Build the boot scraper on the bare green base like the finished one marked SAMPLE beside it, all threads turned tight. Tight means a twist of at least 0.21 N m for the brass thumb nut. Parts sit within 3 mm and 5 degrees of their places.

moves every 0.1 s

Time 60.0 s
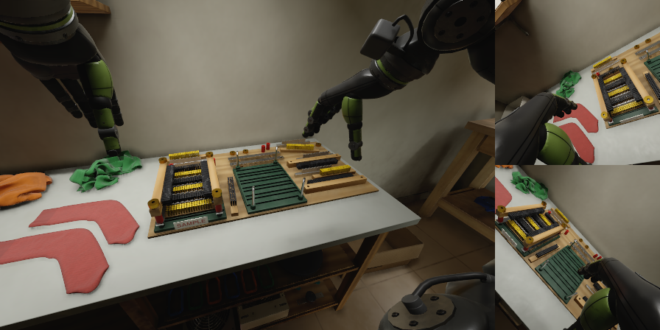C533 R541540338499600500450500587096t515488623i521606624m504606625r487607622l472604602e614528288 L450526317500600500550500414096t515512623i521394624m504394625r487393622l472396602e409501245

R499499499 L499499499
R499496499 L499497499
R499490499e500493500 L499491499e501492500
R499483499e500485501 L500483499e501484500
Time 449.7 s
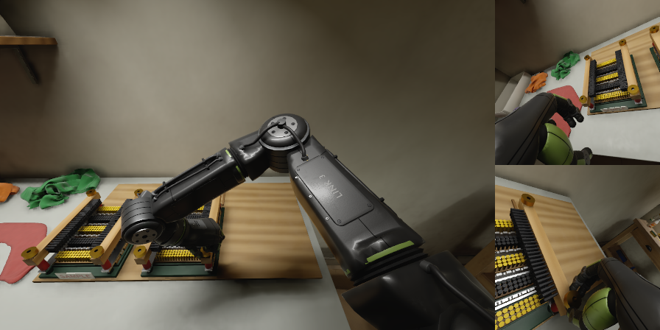C533 R473615327500600499581501559020t512529624i524565625m506564625r490543556l478542551e519538333 L380580288499600501550501413040t515481624i524426625m506426625r490460566l479460559e373547194

Rt500498500i500502500m500503500
R501498500500500500500t500496500i500504500m500504500
Rt502493500i500508500m500508500r500498502l500499502
R501499499500499500500t503493500i500506500m500506500r500499504
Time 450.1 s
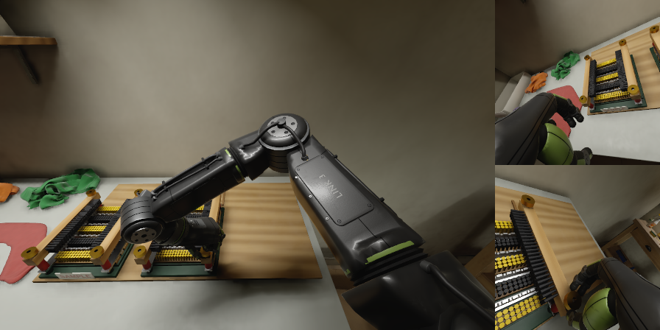C533 R473614328500600499581501559030t512524624i524569625m506569625r490543556l478542551e519538332 L380580288500600501550501413040t515481624i524426625m506426625r490460566l479460559e373547194

R502500499500484501500t503496500m500504500r500498507l501498506
R501500500500461501500l501499503
R501499500500447500500r500500504l501498503e523487504
R501498500501444500500i499500500r500500502l501499503
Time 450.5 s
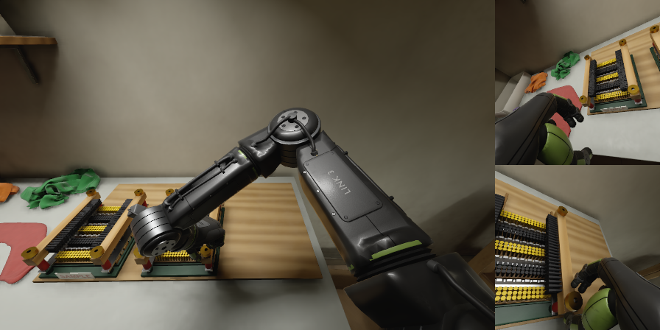C533 R473615328500600499542501591038t515520624i524573625m506573625r490541563l479540556e525535334 L380580288500600501550501413040t515481624i524426625m506426625r490460566l479460559e373547194

R501498500501443501500r500500502e541490506
R501499499500443501500l500500502
R501499499500443500500r500500502l500500501e553497503
R501500500500443500500r500499501l500500501
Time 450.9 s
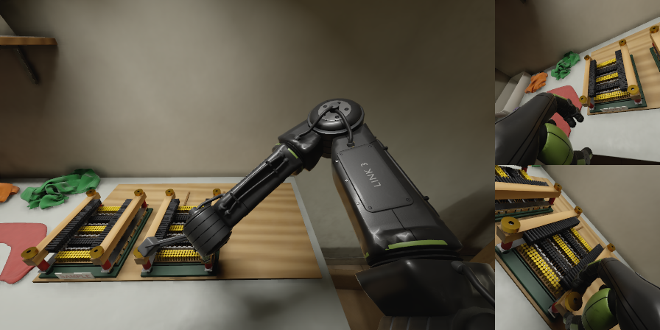C533 R473615327500600499468501595038t515520624i523573625m506573625r490541565l479539559e545532336 L380580288500600501550501413040t515481624i524426625m506426625r490460566l479460559e373547194

R501499500500458501500e541500498
R501498501500482501500
R501499500500496500500
hold
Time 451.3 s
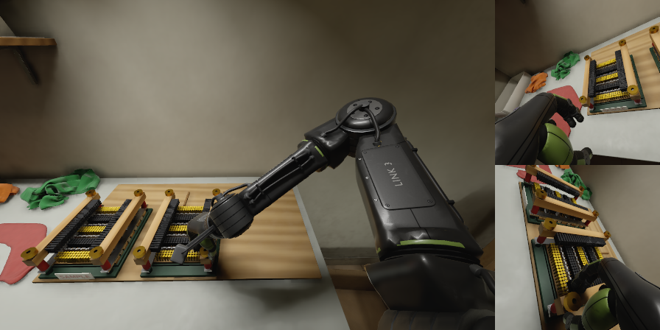C533 R472615327500600499427501568038t515520624i523573625m506573625r490540566l479539559e555532335 L380580288499600501550501413040t515481624i524426625m506426625r490460566l479460559e373547194

Rm500499500
Rt500511500i500490500m500490500
R502500500t501508499i500497500m500496499l500500499
Rt500504500i500497500m500496500l500501500
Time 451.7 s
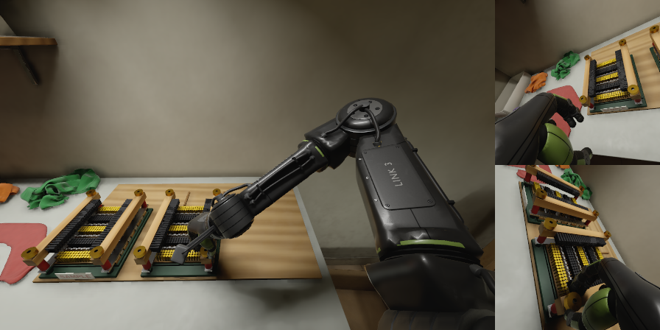C533 R473615327500600499427501569028t515525624i523568625m506568625r490540566l479539559e556532335 L380580288500600501550501413040t515481624i524426625m506426625r490460566l479460559e373547194

R501500500500501501500t500497500i500496500m500496500l500500501
Ri500496500m500496500l500500501
R501499500500501500500i500496500m500497500
Rt501510498i500498499m500497498l500500499
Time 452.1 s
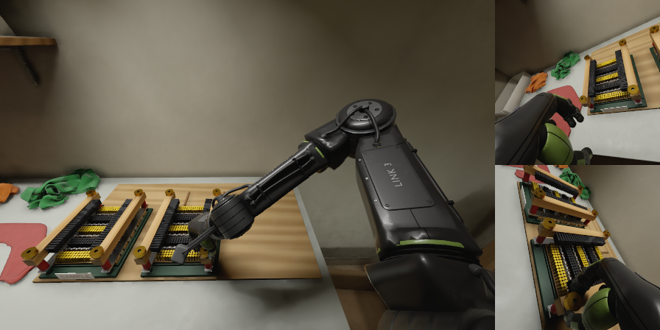C533 R473615327500600499428501569026t515523624i523564625m506564625r490540566l479539560e556532335 L380580288500600501550501413040t515481624i524426625m506426625r490460566l479460559e373547194

R501499499t502519496i499494498m500493497r500500497l501500497
R501499499500515500500t502523494i499492497m500491496
R501498499500537500500t502522493i499490497m499490496r500500497l501500497e464500502
R500498500500537500500t504524492i498489496m499488495r500500497l501500497
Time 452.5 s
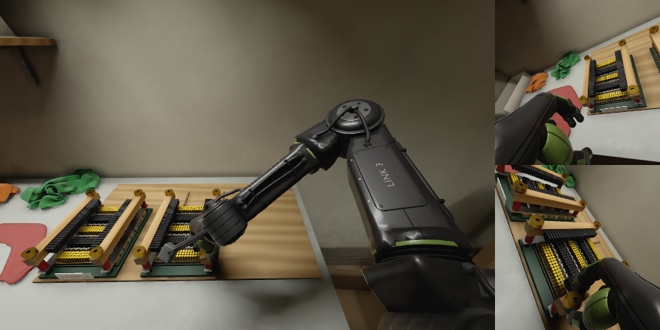C533 R472615327500600498449501586021t511528624i524563625m507564625r491540563l479539557e548532336 L380580288499600501550501413040t515481624i524426625m506426625r490460566l479460559e373547194

R500498500501518500500t508527491i498488496m499486494
Rt512529489i498488496m499485493r500500497l500500498
R502498500500501500500i498490496r499500497l500500498
Rt514526491i498491497m499486494l500500498
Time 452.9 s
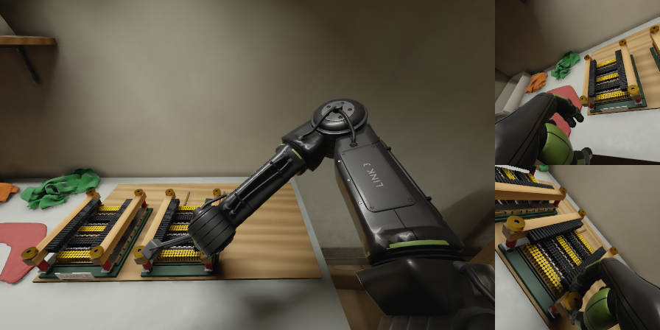C533 R473615327500600499463501593019t508528623i524561624m506564625r491540559l479539554e544533336 L380580288499600501550501413040t515481624i524426625m506426625r490460566l479460559e373547194

Rt514522493i498492497m500488495r500501498l500501498
R501498500500516500500t515521493i498492497
R501498500499539500500t515520494i498493498m500489496l500501499e464501497
R501498499500538500500t513519494m499490496r499501499l500501499
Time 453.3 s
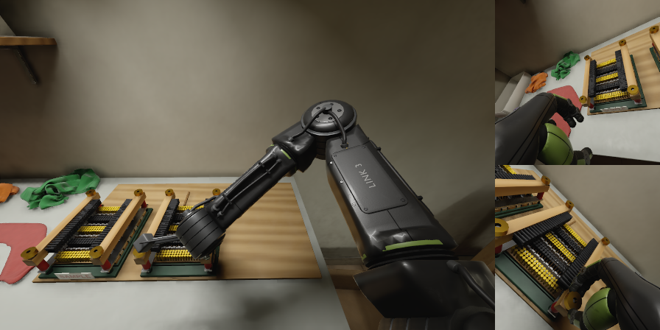C533 R473615327500600498489502599020t510528623i524562624m507564625r491541557l479540552e536533335 L380580288499600501550501413040t515481624i524426625m506426625r490460566l479460559e373547194

R500498499501519500500t514519495
R501498499500506500500t514518494r499501499l500501499
Rt506516495i498494498r500502499
Rt505517495m499488495
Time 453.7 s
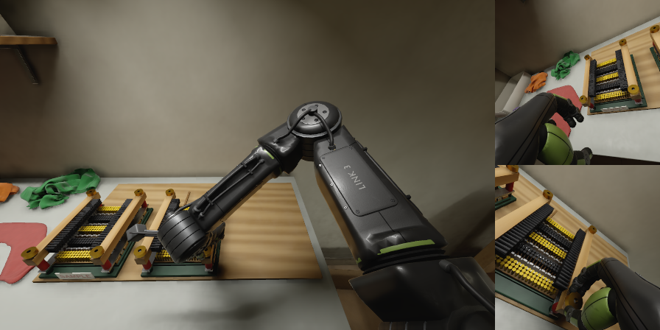C533 R473615327500600499506501600020t518528624i524562625m506565625r490542556l478541551e533533335 L380580288500600501550501413040t515481624i524426625m506426625r490460566l479460559e373547194

R503499499500516500500t504519494i498492497m499487494
R503499500500539500500t504521493m499486494e473507496
R503499499500539499500
R504499498500520499500t508522492m500484493
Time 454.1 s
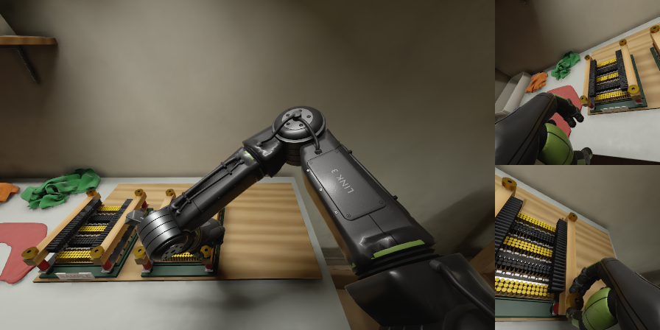C533 R473615328499600499544501590020t513528623i523561624m506566625r490543556l478542551e525536334 L380580288500600501550501413040t515481624i524426625m506426625r490460566l479460559e374547194

Rt510522492
hold
hold
R504499498499517499500
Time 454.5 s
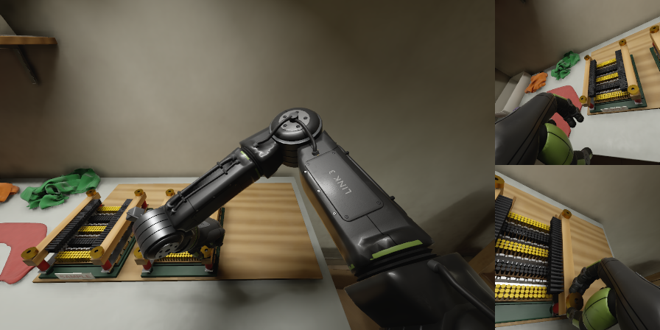C533 R473615327499600499547501588020t513528623i524561624m508567625r490543556l478542551e525536333 L381580288499600501550501413040t515481624i524426625m506426625r490460566l479460559e374547194

R505499498499540499500e480499493
R505499498499540499500t512522493e481496492
R504498497500520499500
R505499496499506500500t510520494
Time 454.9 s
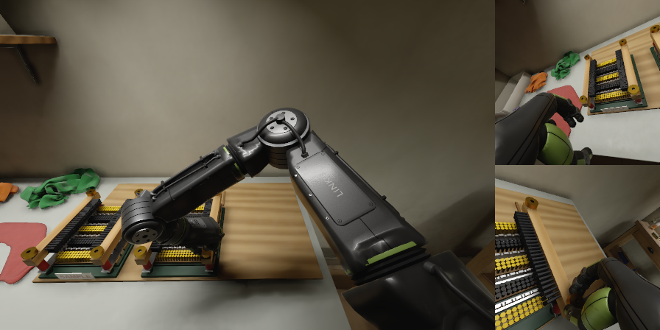C533 R473615328500600500580500560018t518530623i524561624m507566625r490543556l478542551e519535331 L381580288500600501550501413040t515481624i524426625m506426625r490460566l479460559e374547193

Rt503517495m498484493
Rt501516495i499494498m498486494
Rt500508498i499497499m499494498
Rt499501499i500501500m501501500
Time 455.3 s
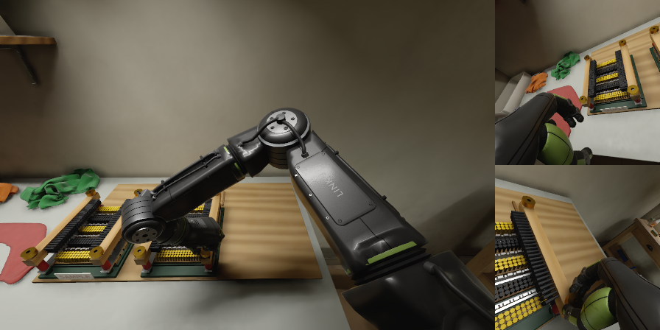C533 R473615328499600499581501559019t521529624i523562624m506564625r490543556l478542551e519535331 L380580288499600501550501413040t515481624i524426625m506426625r490460566l479460559e373547193

Rt500498500i500502500m501503500
Rt500497500i500504500m501505500
Rt498492500i500509500m500509500r500499502l500499502
Rt495491500i500510500r500499504l500499503
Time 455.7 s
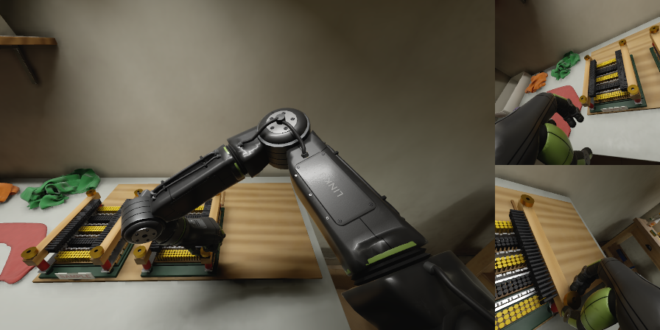C533 R473615328500600499581501559029t521525624i524567625m507570625r490543556l478541551e518536332 L380580288499600501550501413040t515481624i524426625m506426625r490460566l479460559e373547194

R503489499500498500500t495494500m499504500r500497505l501497504
R506472498500494500500i500502501r500499506l501499505e508479496
R513461494501486500500r500500504e517462492
R522461489501475500500t499500500r500500504l500500503e529460492
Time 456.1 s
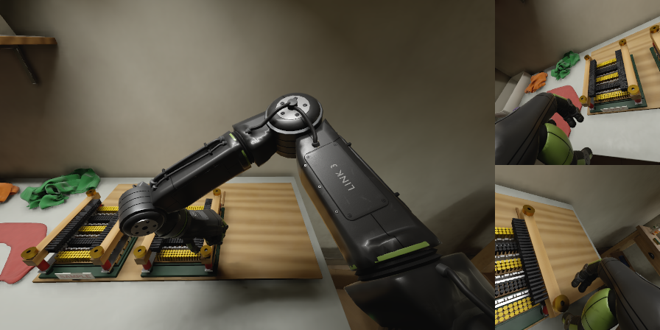C533 R475607327500600499577501564040t516519624i524574625m506574625r490540562l479539556e523526330 L380580288500600501550501413040t515481624i524426625m506426625r490460566l479460559e373547194

R528464486500468500500r500500502
R530465486500467501500r500500502l500500502
R527468489501470501500r500500501
R521474491501476500500
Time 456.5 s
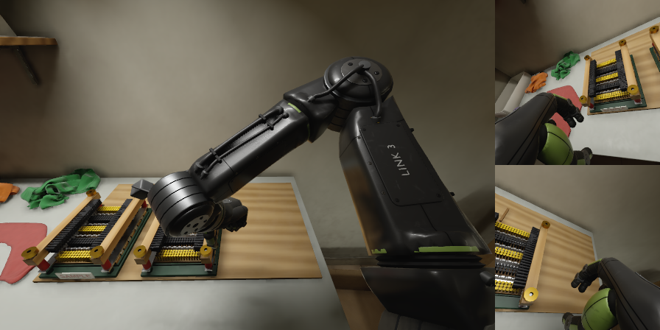C533 R487589321498600500534501594040t516519624i524574626m506574625r490541566l478539559e543515328 L380580288499600501550501413040t515481624i524426625m506426625r490460566l479460559e373547194

R513483494500485500500
R505493497500494500500
hold
hold
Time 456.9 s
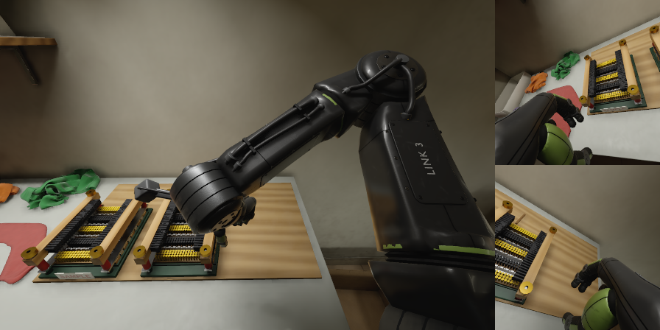C533 R490585319498600500521500598040t516519624i524574626m506574625r490540566l478539559e550514327 L380580288500600501550501413040t515481624i524426625m506426625r490460566l479460559e373547194

hold
hold
hold
hold
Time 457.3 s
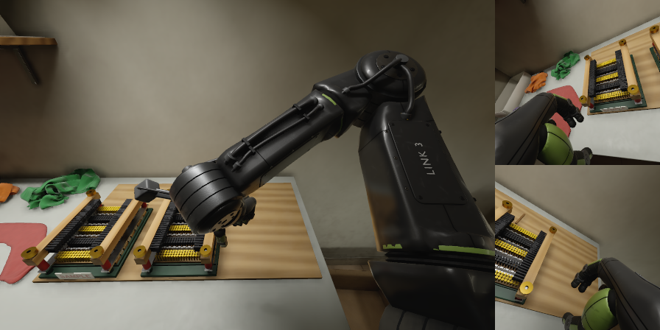C533 R490585319499600500521500598040t516519624i524574626m506574625r490540566l478539559e550514327 L380580288500600501550501413040t515481624i524426625m506426625r490460566l479460559e373547194

hold
hold
hold
hold
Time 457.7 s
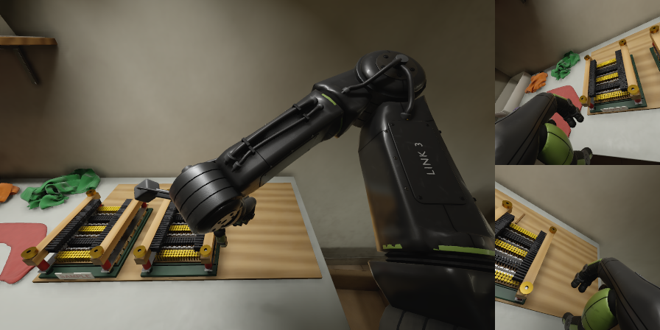C533 R490585319499600500521500598040t516519624i524574626m506574625r490540566l478539559e550514327 L380580288500600501550501413040t515481624i524426625m506426625r490460566l479460559e373547194

hold
hold
hold
hold
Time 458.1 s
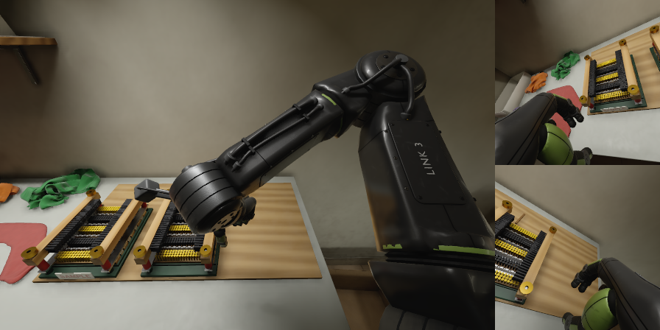C533 R490585319499600500521500598040t516519624i524574626m506574625r490540566l478539559e550514327 L380580288500600501550501413040t515481624i524426625m506426625r490460566l479460559e373547194

done
